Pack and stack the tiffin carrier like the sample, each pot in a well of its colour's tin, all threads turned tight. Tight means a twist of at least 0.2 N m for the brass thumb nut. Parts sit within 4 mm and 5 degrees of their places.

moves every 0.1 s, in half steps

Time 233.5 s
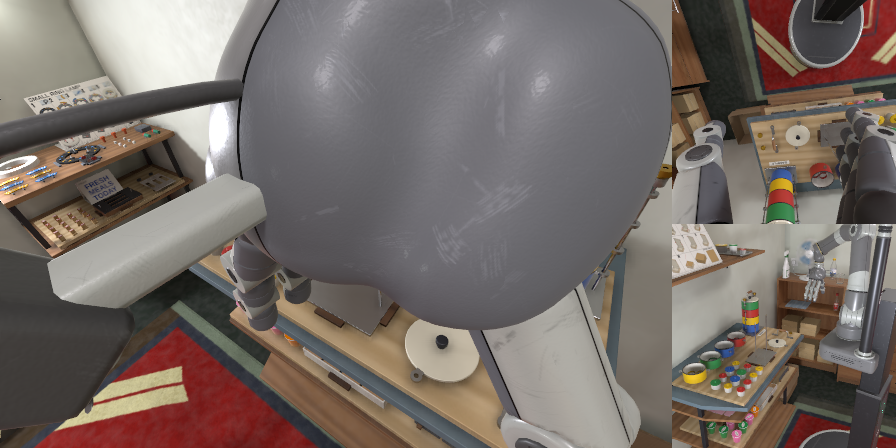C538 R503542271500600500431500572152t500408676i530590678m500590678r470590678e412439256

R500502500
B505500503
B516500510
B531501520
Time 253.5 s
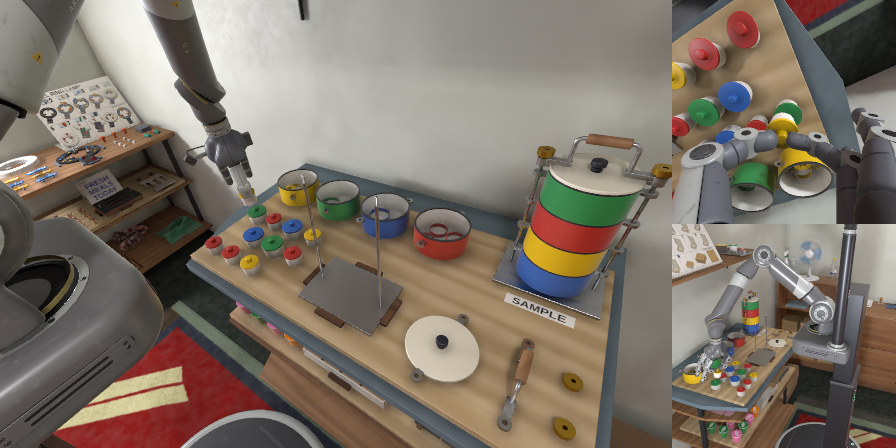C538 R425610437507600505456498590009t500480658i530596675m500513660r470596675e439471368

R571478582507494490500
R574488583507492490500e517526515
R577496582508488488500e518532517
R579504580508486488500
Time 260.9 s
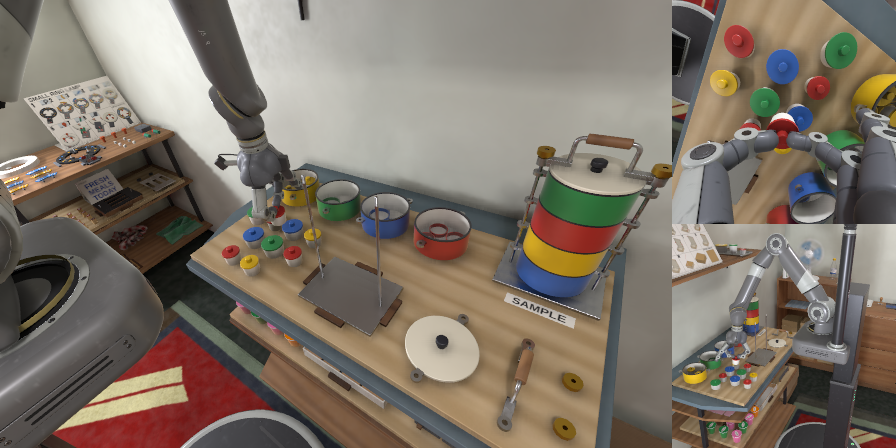C538 R452610408501599510522490597009t500481657i530601673m500513660r470602674e452459347

R623496491505548504500
R621498492505550505500i500496502
R620498494507552506500i500497501
R622498494507552506500
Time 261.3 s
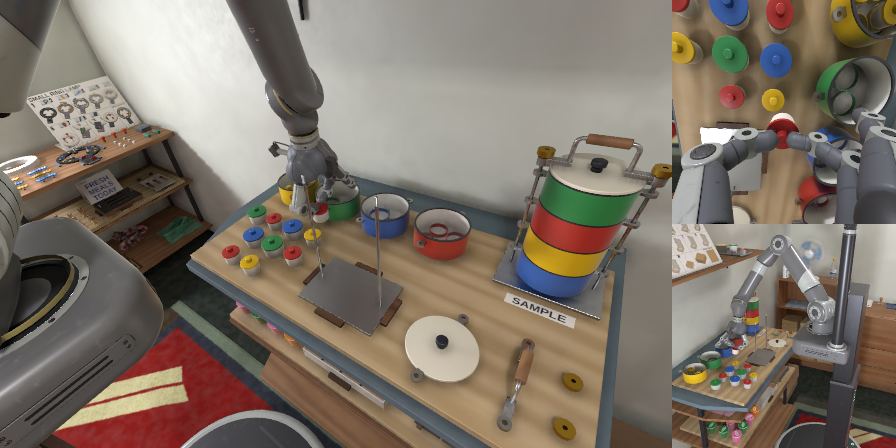C538 R480608405501599514558488581009t500481657i530596676m500513660r470606672e463462339

R621498496507552506500
R621498498506554508500
R622498501508552508500
R622502501508552508500e546534477
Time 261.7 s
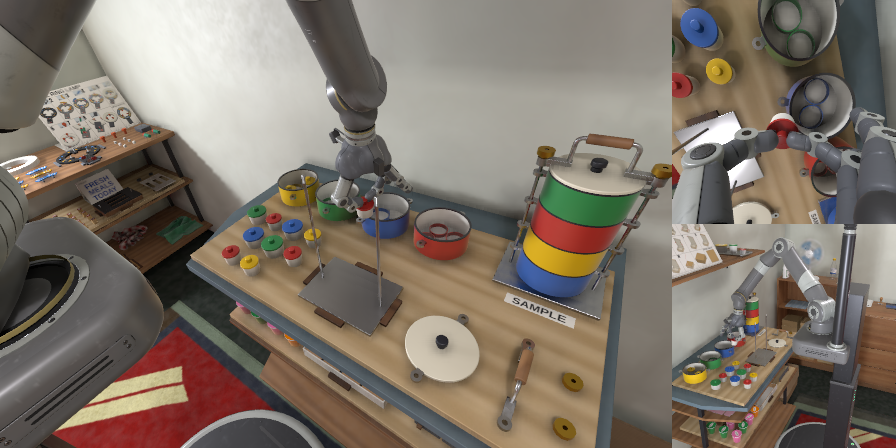C538 R507607405501598518586490550009t500481657i530595676m500513660r470606672e473468334

R622506501506550508500e547540482
R622508501508548508500e543544489
R620510502508546508500e541548493
R614512501508544508500
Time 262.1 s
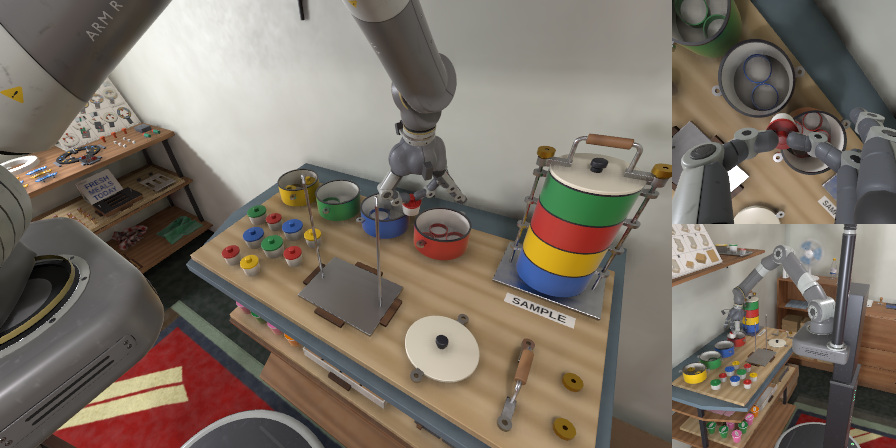C538 R535609404501597523599495514009t500481657i530595676m500513660r470606671e484480331

R591512500507534506500
R562510501503522503500
R531504502502510501500
hold
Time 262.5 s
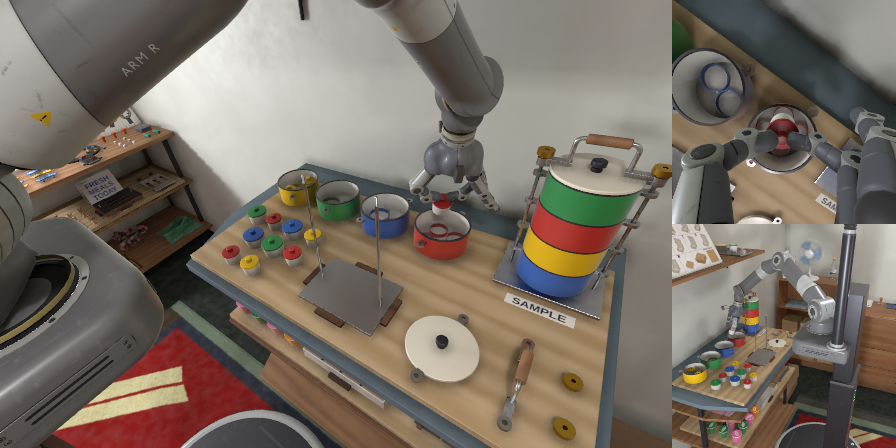C538 R550610404501597525600500495009t500481657i530595676m500513660r470606671e489488332

hold
R498500499501500498500
R500502500
R500506500
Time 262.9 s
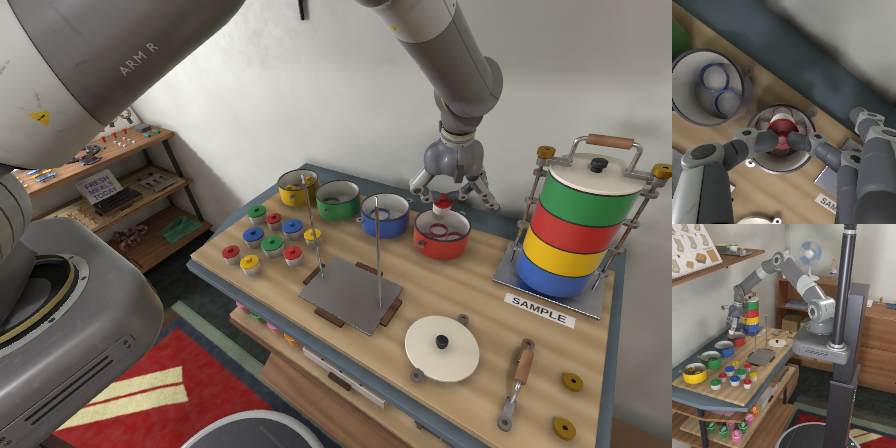C538 R550610404503597526600499495009t500481657i530595676m500513660r470606671e489488331

R499524502
R499544502
R499556502
R500556500
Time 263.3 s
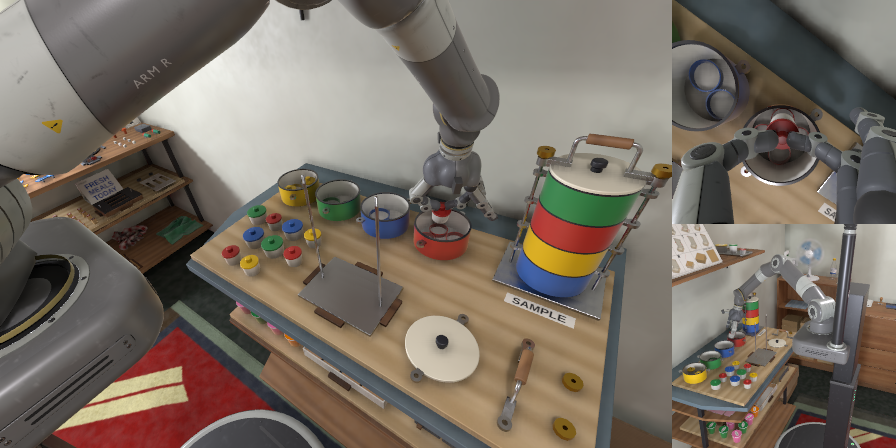C538 R550617405502597526600499495009t500481657i530595676m500513660r470606671e491493333

R500546500
R500532500
R498524499
R500518500
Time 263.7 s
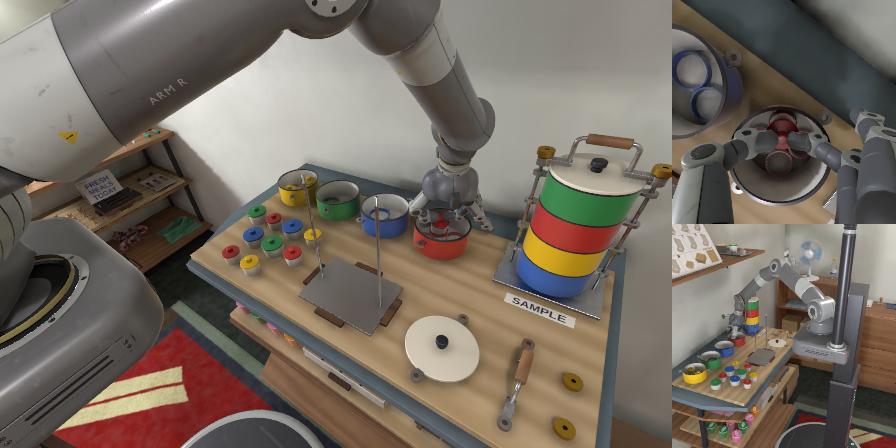C538 R550626405502597526600499495009t500481657i530595676m500513660r470606671e493498334

R500512500
Rt500504499m500494497r500501499
R498502499t500501500m500498499
Rt500499500m500501500r500501500
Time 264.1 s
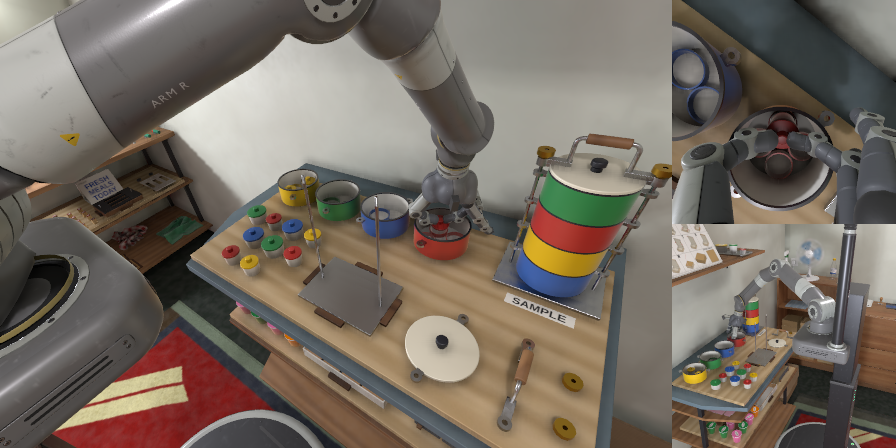C538 R550627405503597526600499495009t500481657i530595676m500513660r470604673e493498334

R500502500t500498500m500502500r500502499
Rt500497500m500503500
hold
Rt500497500
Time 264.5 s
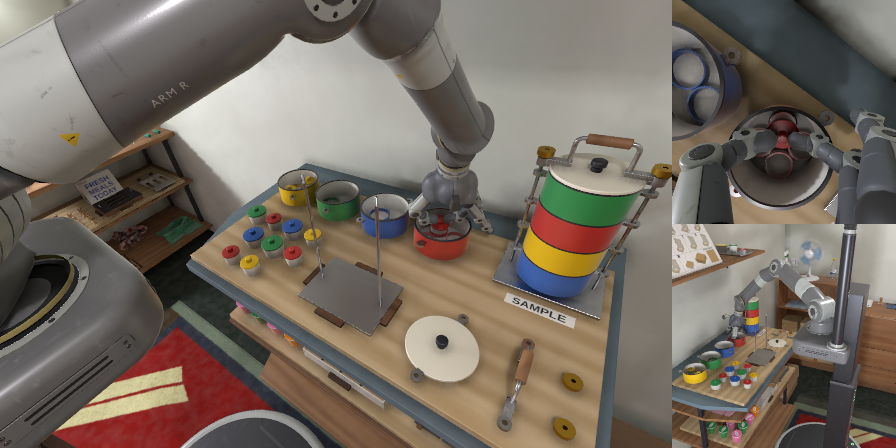C538 R550627405502597526600499495012t500479657i530595676m500515659r470606671e493498334

hold
R499498502t500497500m500503501
R498478501t500497500
R490458497t500495500m500505501
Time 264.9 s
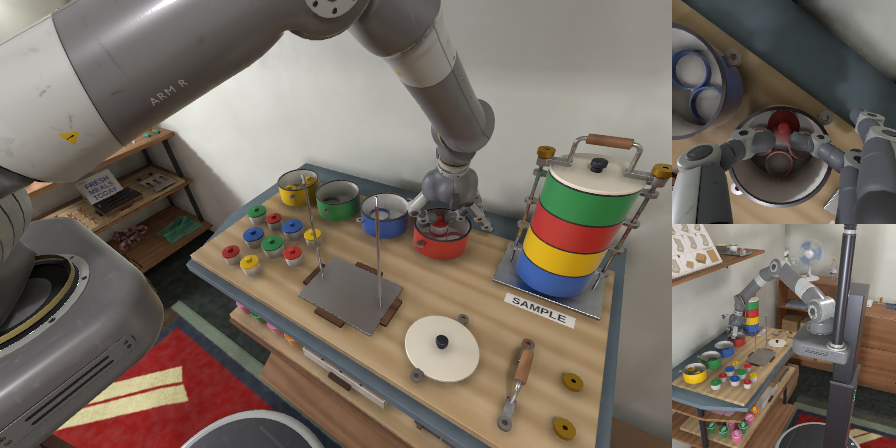C538 R549625405502597526600499495016t500477657i530595676m500517660r470606672e493497334

R463454485496498499500t500499500i500511494m500504500r500507495
R430460476494496500500t500500501i500520489r500512491
R406464474492496500500i500520488r500510493
R395470473492496500500t500501501i500515490r500510492e445420495
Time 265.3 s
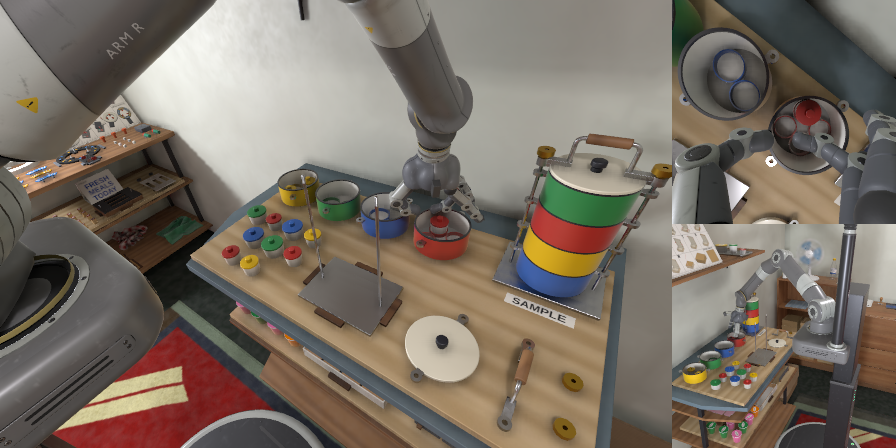C538 R536615401503597522600498497021t500476657i530611667m500521660r470615665e485481333

R389480475489498501500i500512491r500509493e445430503
R385492480489498503500e442442515
R383502486489496501500i500506495e442452523
R383510488489496501500r500502498e443460528
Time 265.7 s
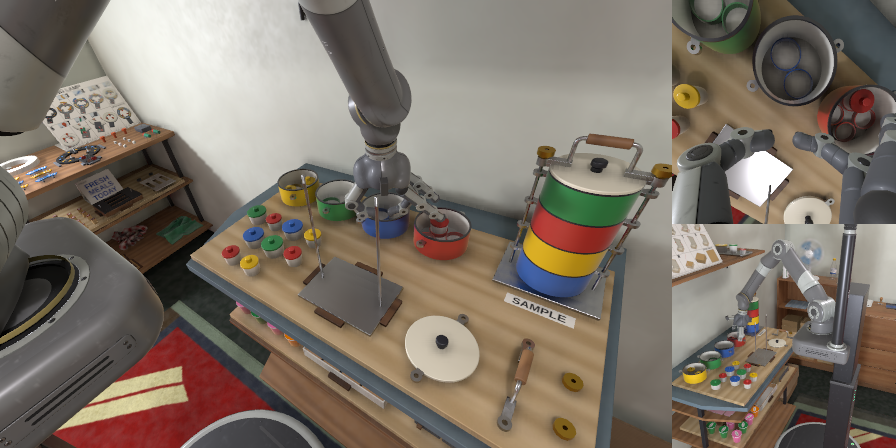C538 R510612396502599516600498499021t500476658i530623659m500521660r470622659e472468336

R385512489489492501500r500503497
R385516489489490501500i500501499
R387518489487488501500
R385520489487488501500
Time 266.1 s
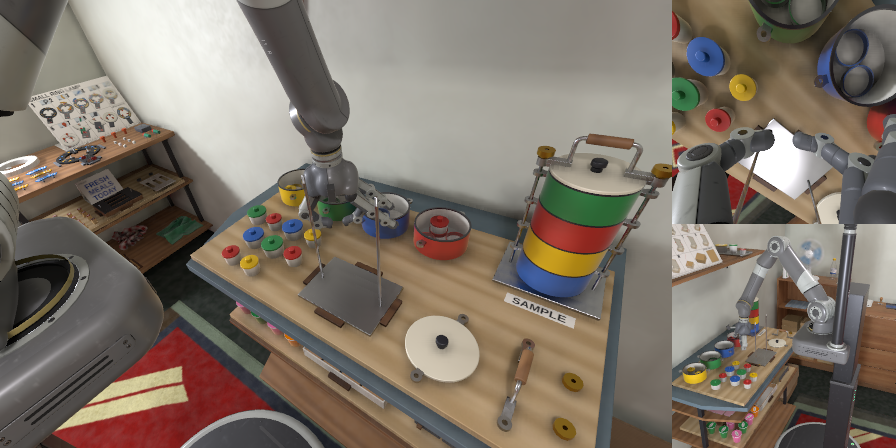C538 R484615394501600508600498506021t500476658i530624657m500521660r470622659e459462344

R387520487489492501500r500504496
R394518487491496502500
R416514489493498502500
R444512491496500501500
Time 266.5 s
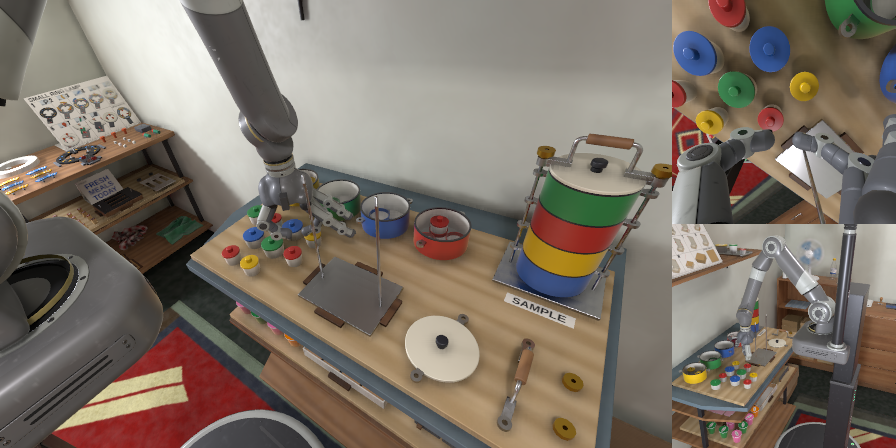C538 R463618392500600502599499510021t500476658i530624657m500521660r470622659e447461353

R472508496498500501500
hold
hold
hold
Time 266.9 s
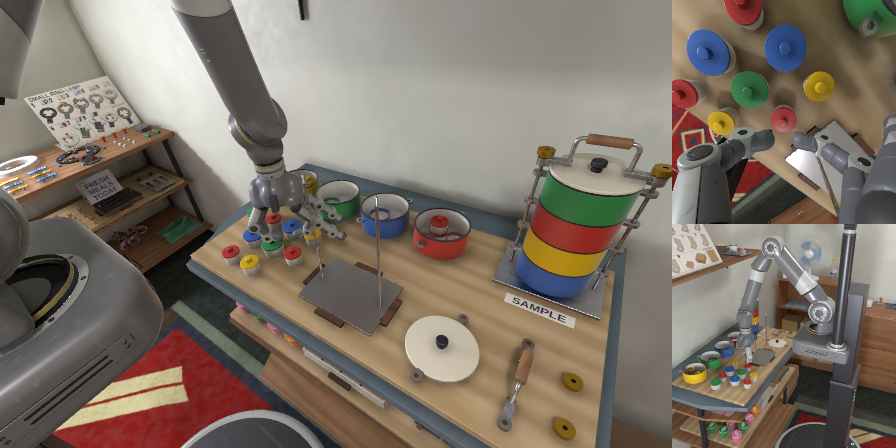C538 R458619391500600500599500510021t500476658i530624657m500521660r470622659e445461354

R500526500
R501548498
R500552500
R500544500t500504500m500496500r500503498
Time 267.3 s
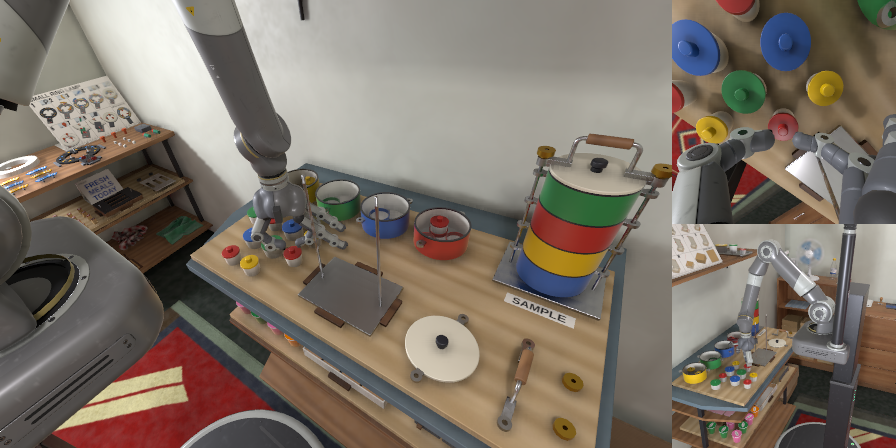C538 R458627391500600500599500510021t500476658i530624657m500521660r470622659e447466359

R500528500t500505500m500495500
R500512500t500505500
R500506500t500504500m500496500
Rt500498501m500496501
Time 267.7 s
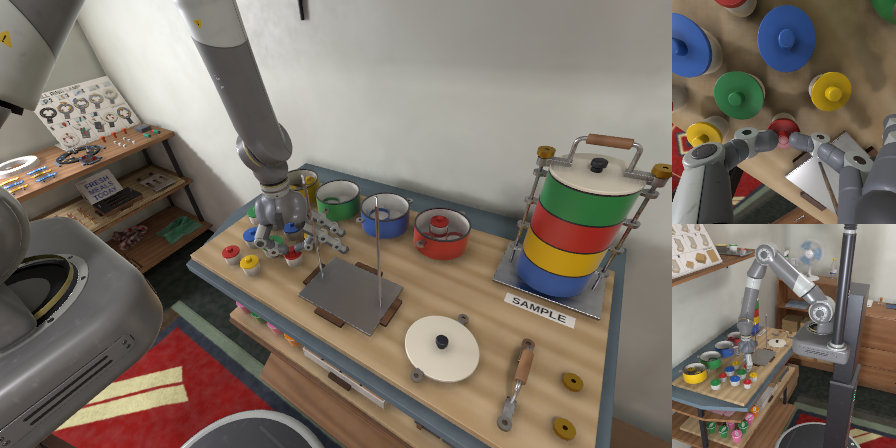C538 R458630391500600500599500510011t500481657i530624657m500515660r470625657e448469362

Rt500498500m500499500
Rt500500499i500497503m500497498r500497503
Rt500504498i500494505m500495497r500493506
R501498498i500493506m500494497r500493506
R506490500t500505499i500492506m500493498r500492506
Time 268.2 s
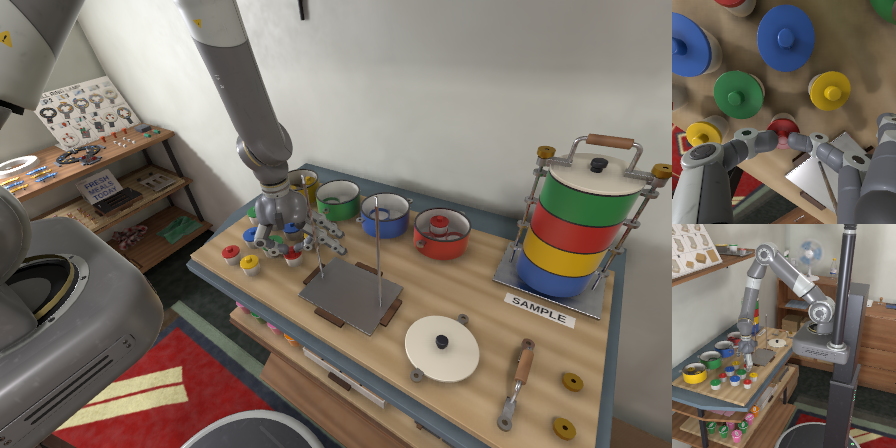C538 R458630391500600500599500510010t500481657i530620661m500514659r470619662e448469361

R527480501499496498500i500492506r500492506
R551472504499488496500i500492506r500492506
R576462504499482496500t500505498i500492505m500492497r500492505
R594456505500476494500i500492505r500492505
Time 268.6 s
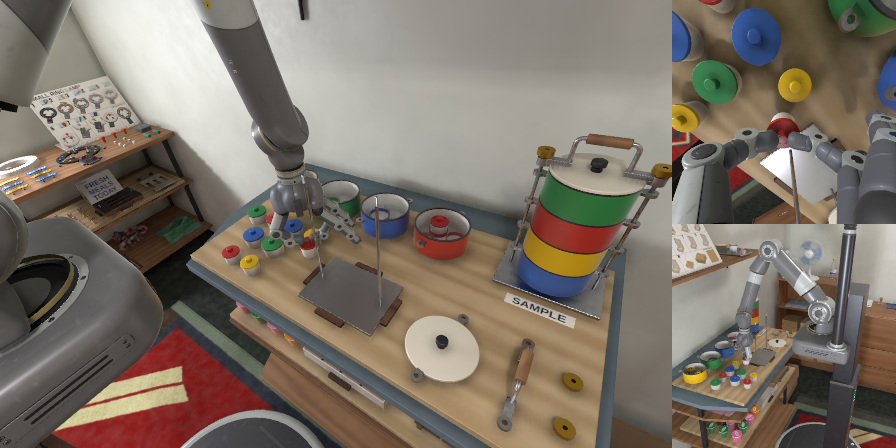C538 R471622392503600500598497521009t500481657i530609669m500514660r470609669e451465356

R602456506498470493500t500506498i500492505m500492496r500492505e537484450
R604458508496464493500i500492505r500492505
R607464509496456493500i500492504r500492504
R608470507496452491500i500493503r500495502
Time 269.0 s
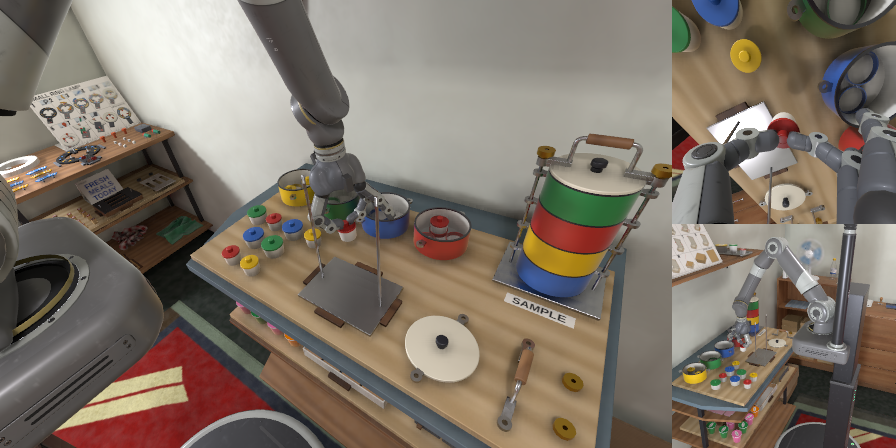C538 R495613393509600499586493550009t500482658i530599674m500514660r470599674e459464346

R608476507494452490500
R607482509493452490500i500496502r500496501
R609490510493456490500
R611494510494462490500
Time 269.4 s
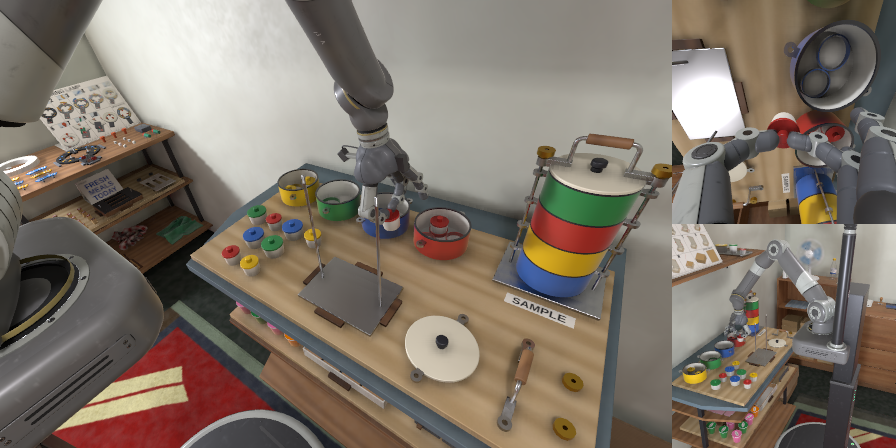C538 R520609394516599498563491577009t500482658i530595676m500514660r470595676e468468342

R611498510492462492500
R611502512490458491500
R608508514490452491500
R601510511490452491500
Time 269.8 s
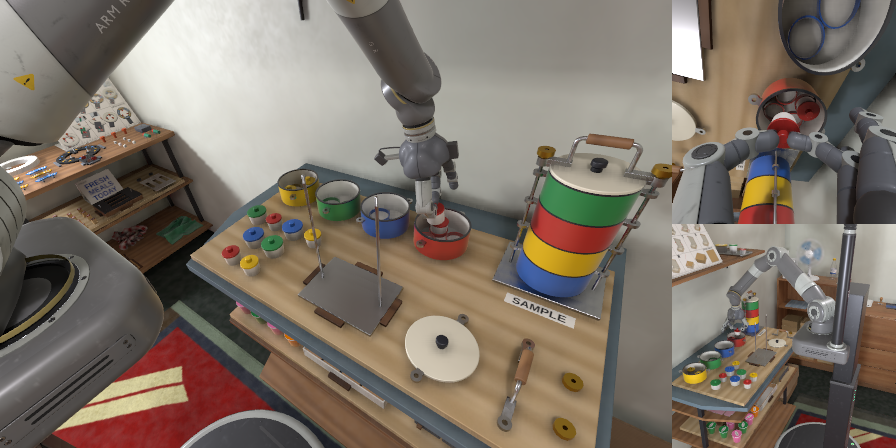C538 R542609396522598497538495593009t500482658i530594676m500514660r470594676e478479342

R580508510491460493500
R554506509493472496500
R526504505497484497500
hold
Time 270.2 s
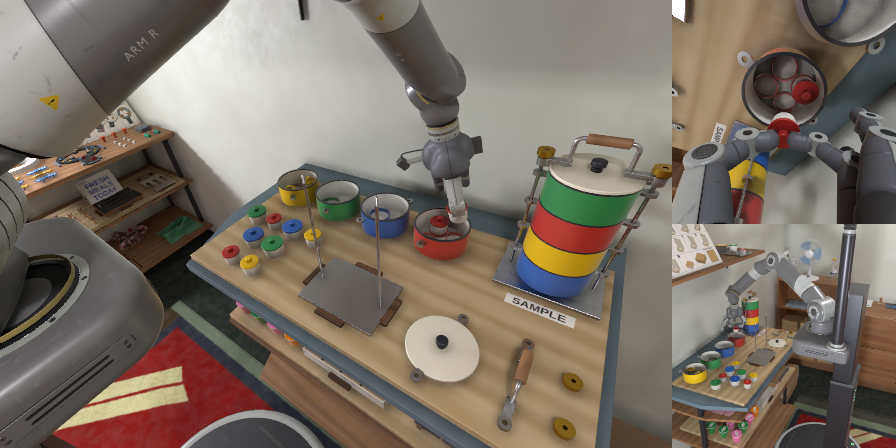C538 R555610398525597497515499599009t500482658i530594676m500514660r470594676e484486341

R500500500501500496500
hold
R500502500
R500506500
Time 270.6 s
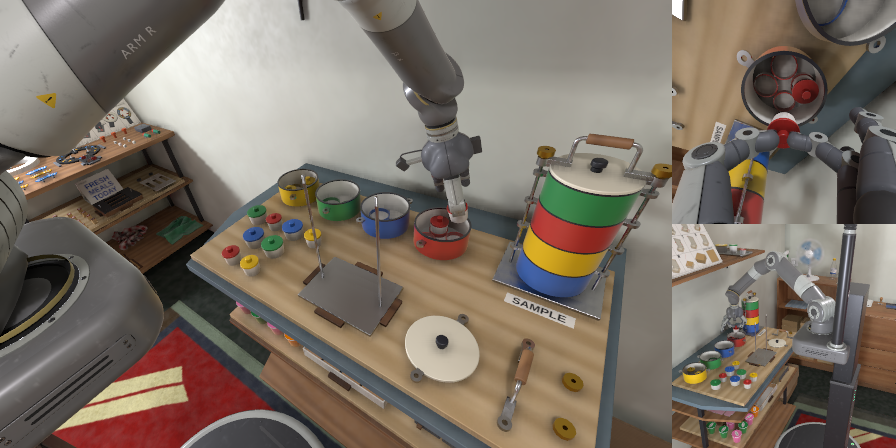C538 R555610398526596497515499599009t500482658i530594676m500514660r470594676e483486342

R500524500
R500544500
R500556500
R500556500e516530502
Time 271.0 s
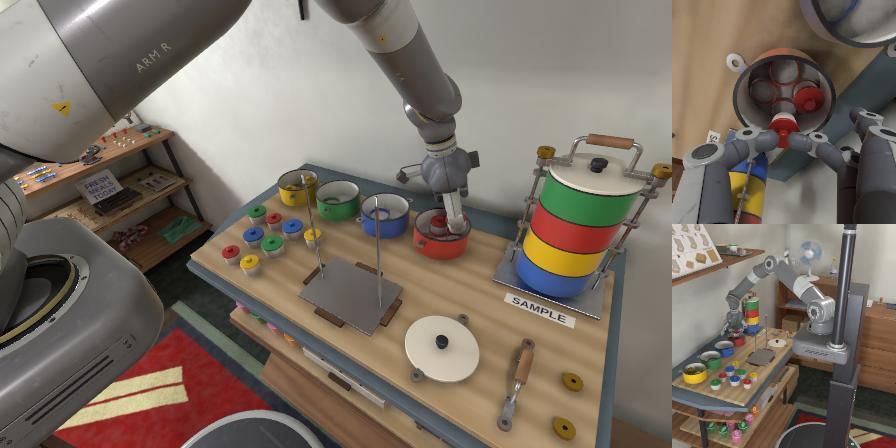C538 R555620398526596497515499599009t500482658i530594676m500514660r470594676e485491344

R498546499e513524499
R500532500e505516504
R500522500e501508504
R500518500e501506502
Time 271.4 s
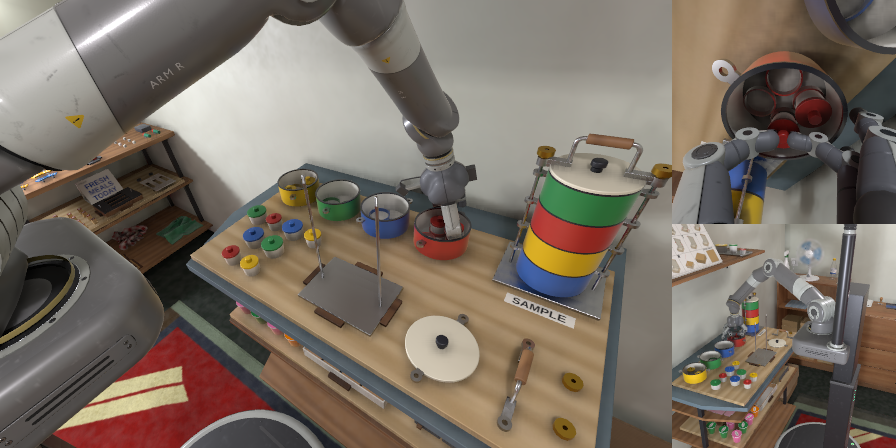C538 R555626398526596497516499599009t500482658i530594676m500514660r470594676e487496344

R500512500e502502501
Rt500504498m500494497e501496498
Rt500501499m500498499
Rt500499500m500501500
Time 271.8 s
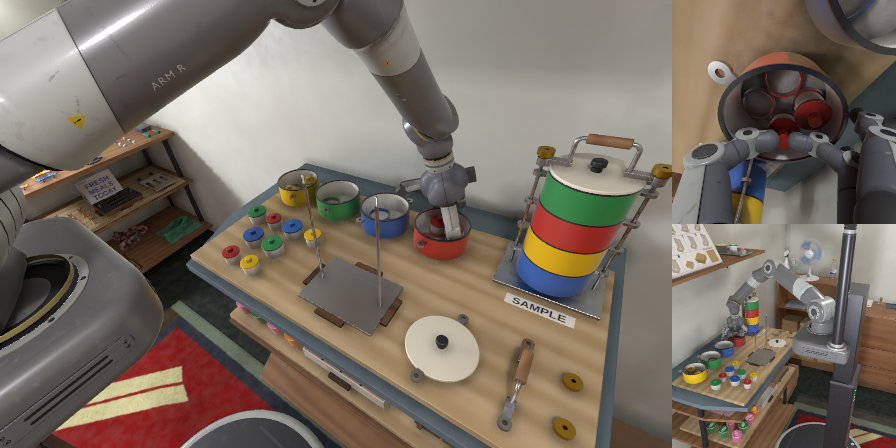C538 R555627398526596497516499599009t500482658i530594676m500514660r470594676e487497345

Rt500497500m500502500
Rt500496500m500503500
hold
R501502498i500504498m500503500r500504498
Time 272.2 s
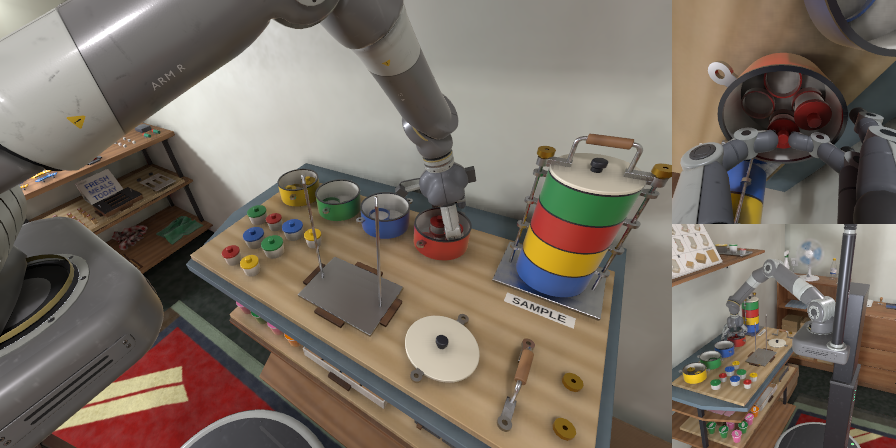C538 R555627398526596497515499599012t500481657i530594676m500516659r470594676e487497345

Rt500496501m500504501
Rt500496501
Rt500495501m500504501
Rm500505501
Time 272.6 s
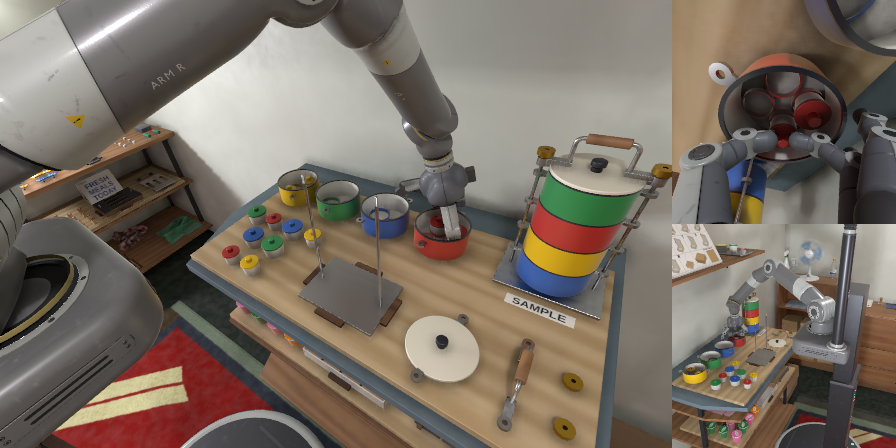C538 R555627398526596497516499599013t500480657i530598675m500516659r470598674e487496345

Rt500495502
hold
Rt500495502m500506501
Rt500495502m500506502
